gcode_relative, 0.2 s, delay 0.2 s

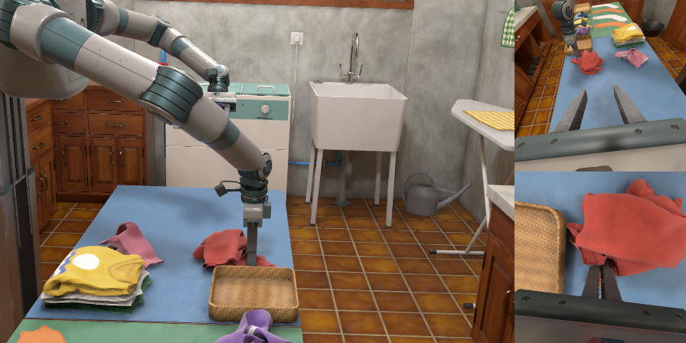R 612 -209 801, 0 0 -100, -1 100 0, 5. L 479 234 1027, 0 -82 -57, -100 -1 0, 56. Base. Camera 614 -1608 1476, 0 96 -30, 100 1 3

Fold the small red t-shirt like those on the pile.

T1 G91 G1 X-2.5 Y6.4 Z17.4 A-0.4 B0.1 C2.0 S6.3
